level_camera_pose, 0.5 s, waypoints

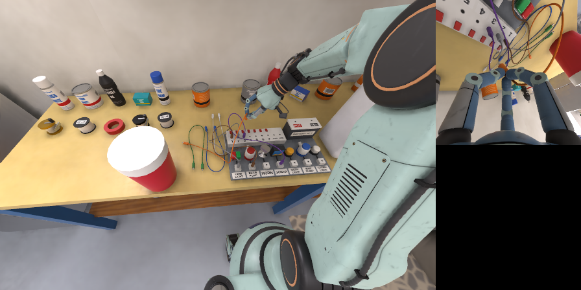R 130 435 468, -54 84 9, -82 -49 -28, 4, tips 0 -16 147, 9 -1 142, -6 0 142. Base. Head -5 55. Camera 639, 0 82 57, 100 0 0
R532609367446584509418451472004t500500500i500500500m500500500 B500500500 E500500

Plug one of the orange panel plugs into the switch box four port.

R542630368445583496417445492004t500502499i485497491m514496492
